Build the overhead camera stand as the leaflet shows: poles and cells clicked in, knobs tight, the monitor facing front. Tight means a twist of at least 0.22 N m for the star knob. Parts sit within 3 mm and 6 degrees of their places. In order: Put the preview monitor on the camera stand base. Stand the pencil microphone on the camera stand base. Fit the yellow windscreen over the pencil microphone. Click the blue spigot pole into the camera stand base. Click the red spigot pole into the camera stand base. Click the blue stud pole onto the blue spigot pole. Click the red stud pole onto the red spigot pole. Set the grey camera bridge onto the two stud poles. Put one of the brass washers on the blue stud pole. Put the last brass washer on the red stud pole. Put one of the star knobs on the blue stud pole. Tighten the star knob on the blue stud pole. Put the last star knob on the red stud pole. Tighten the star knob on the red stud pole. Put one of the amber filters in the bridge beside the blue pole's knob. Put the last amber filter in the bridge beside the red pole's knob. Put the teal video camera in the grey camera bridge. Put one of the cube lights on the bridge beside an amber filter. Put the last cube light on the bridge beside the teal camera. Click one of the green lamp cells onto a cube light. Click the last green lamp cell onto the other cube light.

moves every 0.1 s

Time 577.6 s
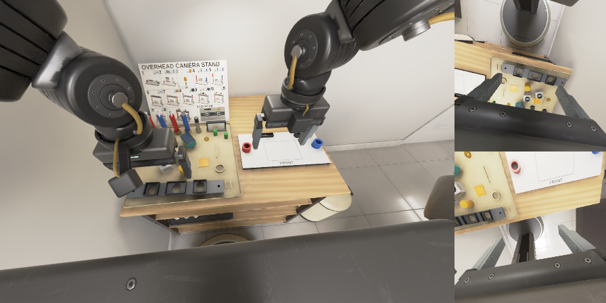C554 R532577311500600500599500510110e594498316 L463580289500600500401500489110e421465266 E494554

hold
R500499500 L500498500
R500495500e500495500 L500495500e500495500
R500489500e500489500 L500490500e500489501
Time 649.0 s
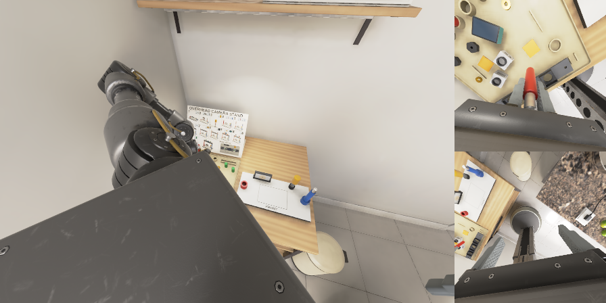C549 R585578238500600500554500416110e617499184 L462670353500600501543501410024e420557369 E558549

L555499482
L557499493e555528520
L559499503
L559499511
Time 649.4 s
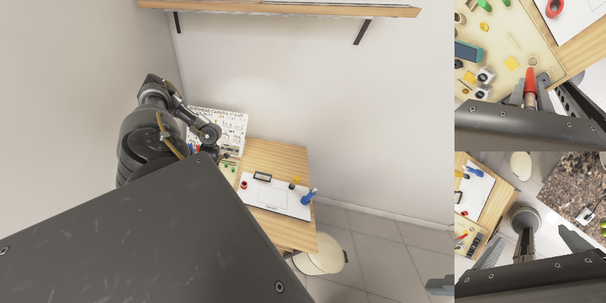C549 R585579237500600500554500416110e617499184 L485670349500600500542500409024e440569377 E558549

L557500514
L557499517
L555499517501501500500
L552499516
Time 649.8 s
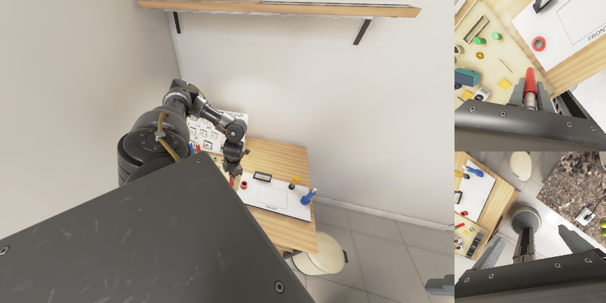C549 R585579237500600500554500416110e617499184 L509670356500600500541500409024e460574380 E558549

L547500514
L533506510
L519512506
L508510503
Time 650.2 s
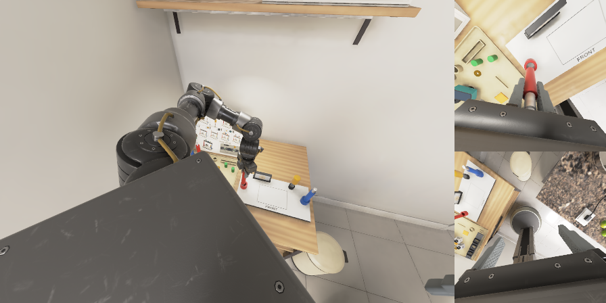C549 R585579237500600500554500416110e617499184 L523673360500600500541500409024e472577380 E558549

hold
hold
hold
hold
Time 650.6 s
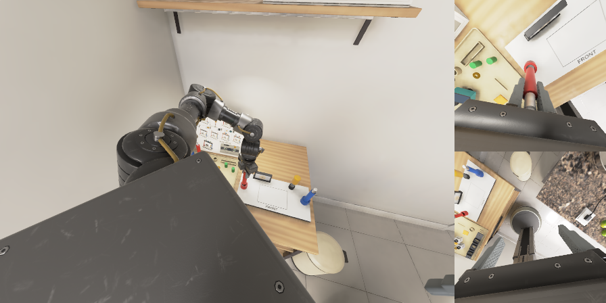C549 R585579237500600500554500416110e617499184 L524674361500600500541500409024e474577380 E558549

hold
hold
hold
L500500501
hold
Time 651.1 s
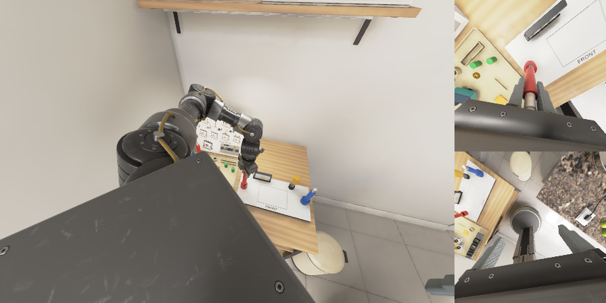C549 R585579237500600500554500416110e617499184 L524674361500600500541500409024e473577380 E558549

hold
hold
L501506499e504500500
L501513499499500500500
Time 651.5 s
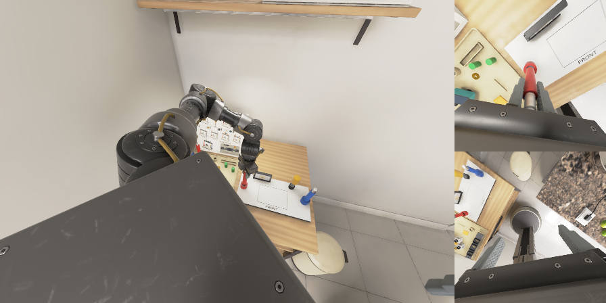C549 R585578237500600500554500416110e617499184 L524675361500600500541500409024e474577380 E558549

L501516500
L500516500
L500517499
L500515499
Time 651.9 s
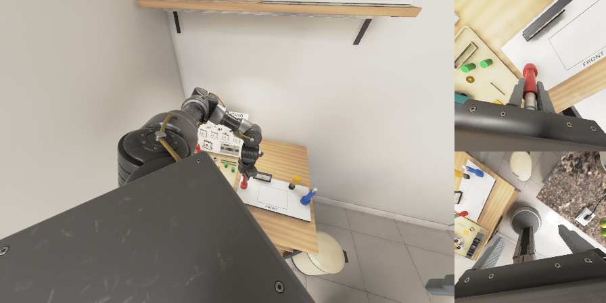C549 R585578237500600500554500416110e617499184 L524682361500600500541500409024e475581379 E558549

L500513500
L500510500
L500510499
L500513499
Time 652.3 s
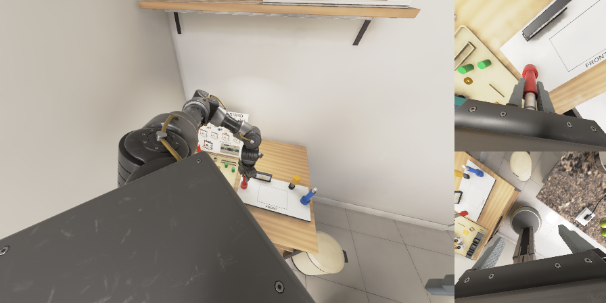C549 R585578238500600500554500416110e618499185 L525684362500600500541500409024e476582379 E558549

L500514500
hold
hold
hold
L500508499
